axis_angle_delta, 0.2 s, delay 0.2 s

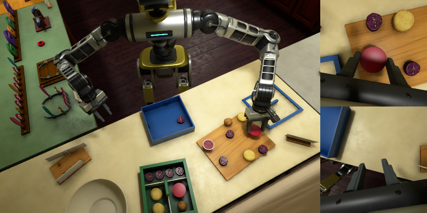R 388 -276 157, 22 26 -94, 77 -64 0, 36. L 453 420 62, 34 3 -94, 8 -100 0, 57. Base. Camera 854 44 940, -54 -7 -84, 1 100 -9

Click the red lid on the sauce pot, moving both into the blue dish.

right position: 0.0 0.0 0.0
left position: 0.8 -7.7 4.4; rotation: -0.01 -0.05 -1.00 3.8; gripper: 4.9
base: 0.0 0.0 0.0
